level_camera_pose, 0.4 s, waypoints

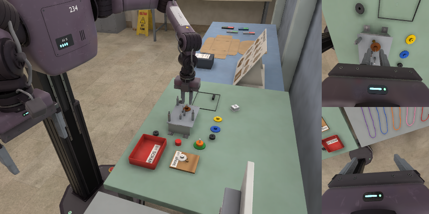R -281 351 358, 0 100 0, -53 0 -85, 110. L 94 611 909, 0 100 0, 94 0 -34, 24. Base. Camera 711, -3 58 82, 100 5 0
R430588340500600500447500415110 L523653477500600500594500466024 B500500500

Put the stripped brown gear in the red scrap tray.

L523660477500600500594500466024
